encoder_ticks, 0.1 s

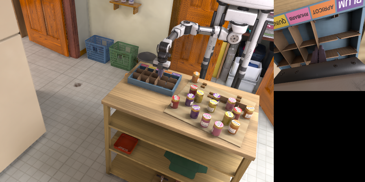R joints 83 92 -94 82 92 -87 -1, 674 -398 908, 0 0 -100, 0 100 0, 1. Torso joints 662. Base. Camera 1989 -33 1783, -74 -30 -60, -42 91 6
2997,3094,979,2982,3100,1064,2031,1,662,0,0,2048

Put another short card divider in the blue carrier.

2997,3081,971,2981,3087,1074,2032,0,662,0,0,2048
